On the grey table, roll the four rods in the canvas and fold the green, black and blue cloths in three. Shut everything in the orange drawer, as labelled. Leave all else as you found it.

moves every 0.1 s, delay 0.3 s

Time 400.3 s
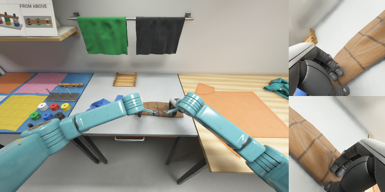C545 R538623340501600501501499600020t515529624i521564625m504564625e592591269 L494623341500600502499502400021t515471625i521435625m504435625e426581287 E500545

R500500508 L500500508
R500500508 L500500508
R500500508 L500500508
R500500508 L500500508
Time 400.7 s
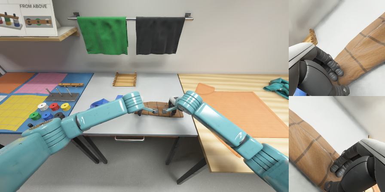C545 R538623343501600501501499600020t515529624i521564625m504564625e591591270 L494623344500600502499502400021t515471625i521436625m504436625e427581287 E500545

R500500508 L500500508
R500500508 L500501508
R500500508 L500501508
R500500508 L500500508
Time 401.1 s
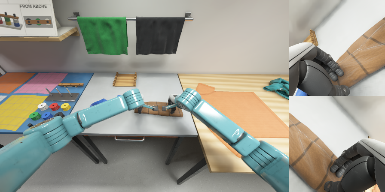C545 R538623347501600501501499600020t515529624i521564625m504564625e590590272 L494623347500600502498502400020t515471625i521436625m504436625e428580288 E500545

R500500508 L500500508
R500501508 L500500508
R500501508i500501500 L500500508
R500500508 L500500508
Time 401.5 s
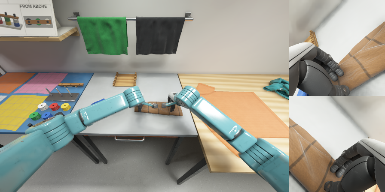C545 R538623350501600501501499600020t515529624i521564625m504564625e588590274 L494623351500600502499502400020t515471625i521436625m504436625e430579289 E500545

R500500508 L500500508
R500500508 L500501508
R500500508 L500500508
R501500508e500495505 L500500508e502495504
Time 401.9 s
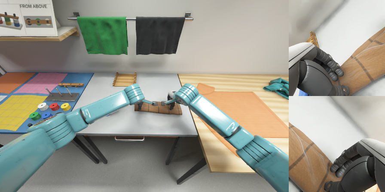C545 R538623354501600501501499600020t515529624i521565625m504564625e587589275 L494623354500600502499502400020t515471625i521436625m504436625e431578290 E500545

R500500508 L500501508
R500500508 L500501509t500499499
R500500508 L500501508
R500500509 L500501508
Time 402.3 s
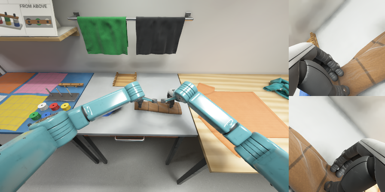C545 R538623357501600501501499600020t515529624i521565625m504564625e586587277 L494623358500600502499502400021t515471625i521436625m504436625e433577291 E500545

R500501509 L500500508
R500501508 L500500508t501499500
R501500508 L500501509
R500500508 L500501509
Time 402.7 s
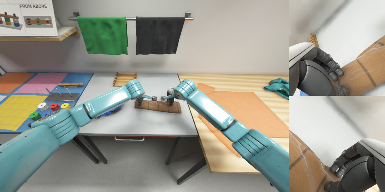C545 R538623361501600501501499600020t515529624i521565625m504564625e584586279 L494623361500600501499501400021t515471624i521436625m504436625e435575292 E500545

R500501508t500501500 L500501508
R500501508 L500501508
R500500508 L499501508
R500500508 L499501508
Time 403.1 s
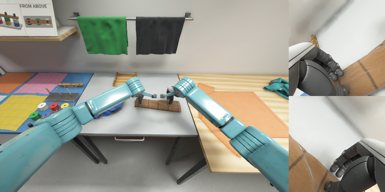C545 R538623364501600501501499600020t515529624i521565625m504564625e582585281 L495623365500600502499502400020t516470624i521436625m504436625e437574293 E500545

R500500508 L500501508t499500500
R500500508 L500501508
R500501508t500499500 L500500508
R500500508 L500500508
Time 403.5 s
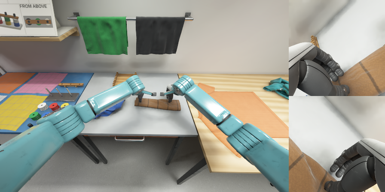C545 R538623368501600501501499600020t515530624i521565625m504564625e580583283 L494623368500600502499502400020t516470624i521436625m504436625e439573293 E500545

R500500508 L501500508
R500500507 L501499507
R500500505 L500499505
R500500502 Lt500501501
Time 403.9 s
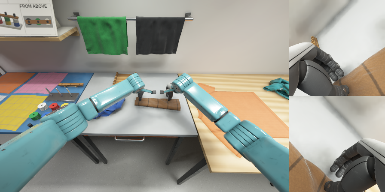C545 R539623371501600501501499600020t515529624i521565625m504564625e578582285 L494623371500600501499501400020t515470624i521436625m504435625e442572294 E500545

hold
hold
Lt501500500
Rm500501500 Lt501499500
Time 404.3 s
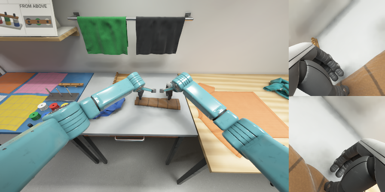C545 R538623373501600501501499600021t515529624i521565625m504564625e577581286 L495623373500600502499502400021t515471625i521436625m504435625e444570294 E500545

R500499498t500494500i500506500m500507500 L500500499t501505500i500495500m500495500
R500498496t500489500i500511500m500512500 L500498497t501513499i500489500m500489500
R500497494t500484500i500516500m500516500 L500497496t500520499i500484500m500485500
R501496493t500485500i500514500m500514500 L499497496t500517499i500485500m500485500
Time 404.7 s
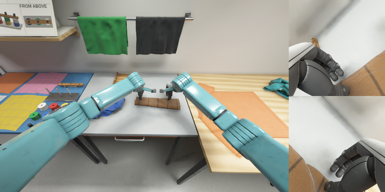C545 R538623372501600501501499600021t515529624i521565625m504565625e577581286 L495623373500600502499502400021t515471625i521435625m504435625e444570294 E500545

R500496493499500501500i500509500 L500496496499500499500t499509500
R500496493 L500496496
R500496493 L500496495
R500496494 L500496495t500499500
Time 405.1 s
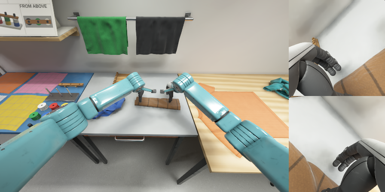C545 R539622370501600501501499600055t515512625i521582625m504582625e579582285 L494622371500600502499502400057t515490624i521418626m504418626e442571294 E500545

R500496494 L500496496
R500497494 L500496496499499500500
R500497494t500495500i500506500m500506500 L500497496t500506500i500494500m500494500
R500498496t500489500i500512500m500512500 L500498497t500511500i500488500m500489500
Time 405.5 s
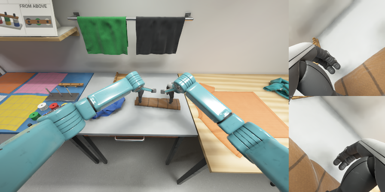C545 R539620367500600501501499600060t515509625i521584625m504584625e581583283 L495620369501600501499501400060t515491624i521416625m504416625e440571294 E500545

R500499497t500484500i500516500m500516500 L500500497t500516500i500484500m500484500
R500500498t500485499m500515500 Lt500515499m500485500
R501500498i500506500 L500500498i500493499
R500500498i500504499 L500500497i500496499
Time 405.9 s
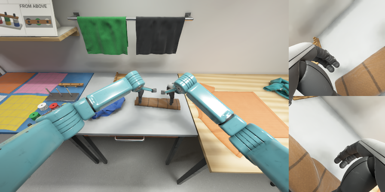C545 R538619365500600501501499600076t515502625i521593626m504592626e582583282 L494619368501600500499500400076t515498624i521407626m504408626e439571294 E500545

R500500498
R500500498 L500501498
R500500498 L500500498
R500500498 L500500498
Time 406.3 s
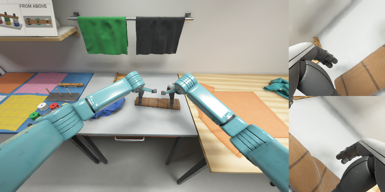C545 R538619364500600501501499600096t515490624i521603625m504604626e583584282 L495619367501600500499500400096t515511623i521396625m504396626e438572294 E500545

R500501497 L500500498
R500501497 L500500497
R500500498
R500500498 L499500498
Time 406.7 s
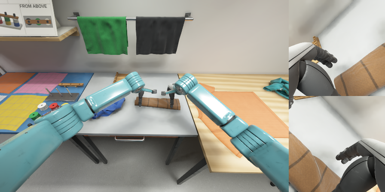C545 R539619363500600501501499600096t515490624i521601626m504604626e583584281 L495619366501600500499500400096t515511623i521396625m504396626e438572294 E500545

R500500498 L500500498
R500500498 L500500498
R500502498 L501502498e498498501
R500504499 L500505498
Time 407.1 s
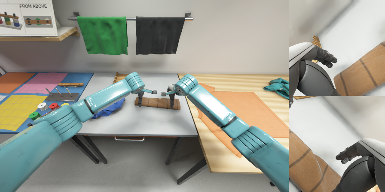C545 R539619362500600501501499600096t515490624i521601626m504604626e584584281 L494619365501600500499500400096t515511623i521396625m504396626e437573293 E500545

R499507499 L500507500
R499509500 L500509500
R500510500 L500510500
R500510500 L500510500
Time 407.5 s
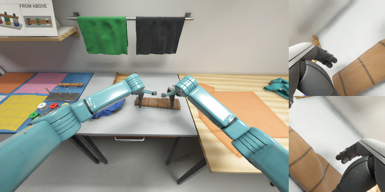C545 R539620361500600501501499600096t515490624i521601626m504604626e584585280 L494620364501600500499500400096t515511623i521396625m504396626e436572293 E500545

R500510499 L500510499
R500509499 L500509499
R500507497 L500507496
R500503492 L500503491
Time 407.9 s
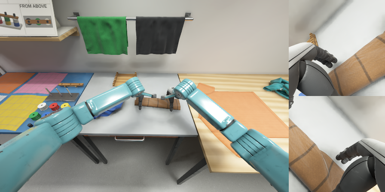C545 R538624361500600501501499600096t515490624i521601626m504604626e583586279 L494624364501600500499500400096t515511623i521396625m504396626e437574293 E500545

R500501489e507501495 L500500488
R500500488 L500500488
R500500489 L500501488
R500500489 L500501488
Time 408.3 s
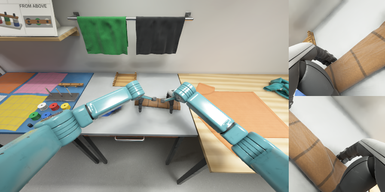C545 R538627359500600501501499600096t515490624i521601626m504604626e584588278 L494627362501600500499500400096t515511623i521396625m504395626e436576291 E500545

R500500489i500504499 L499500488
R500501488 L500500487
R500500488i500504499 L500500487
R500500489 L500500488
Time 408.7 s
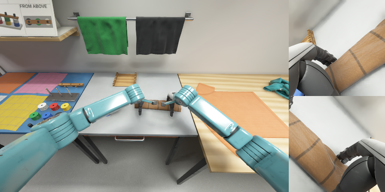C545 R538627354500600501501499600096t515490624i521602626m504604626e587589275 L494627356501600500499500400096t515511623i521395625m504395626e433578290 E500545

R500500489i500499500 L500500488
R500501489 L500501488
R500501488 L500501487
R499500488 L500500488
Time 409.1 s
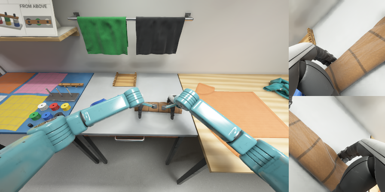C545 R538627349500600501501499600096t515490624i521605624m504605625e589590272 L494627351501600500500500400096t515511623i521395625m504395626e431580288 E500545

R500500489 L500500488e494500499
R500501489 L500501488
R500501489i500505499 L500500488
R500500488 L500500487
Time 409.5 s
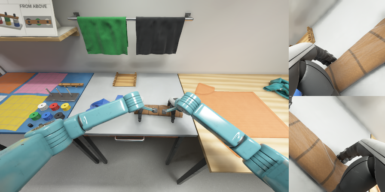C545 R538627344500600501501499600096t515490624i521601626m504605625e591592270 L494627346501600500500500400096t515511623i521395625m504395626e428582287 E500545

R500500488i500504498 L500500487
R500500489i500501500 L500501488
R500500489i500499501 L500500488
R500500489 L500500488
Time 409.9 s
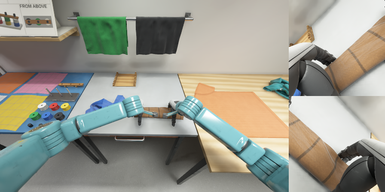C545 R538627339500600501501499600096t515490624i521605624m504605625e593593267 L494627340501600500499500400096t515511623i521395625m504395626e426583286 E500545

R499500489m500499500 L500500488
R500501489e505499496 L500501488
R500498490 L500497490
R500493494 L500492494
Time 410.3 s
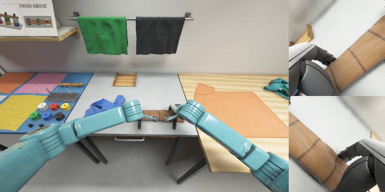C545 R538627334500600501501499600096t515490624i521604625m504605625e594594264 L494627335501600500499500400096t515511623i521395625m504395626e425584284 E500545

R499488498 L500488499
R500484502 L500484502
R500482503 L500482502
R500482503 L500483502
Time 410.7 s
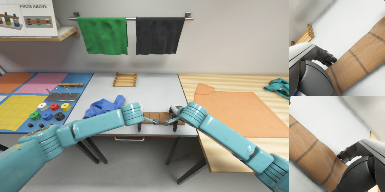C545 R538625331500600501501499600096t515490624i521603625m504604625e596593263 L494625331501600500499500400096t515511623i521395625m504395626e424585284 E500545

R500487502 L500487502
R500494501
hold
L500500500
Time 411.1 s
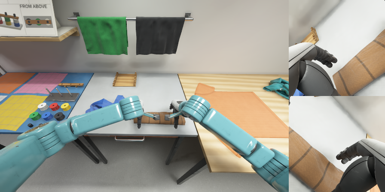C545 R538618332500600501501499600096t515490624i521603625m504604625e595592266 L494618332501600500499500400096t515511623i521395625m504395626e424583285 E500545

hold
B495500500
B482500500
B467500500
B455500500
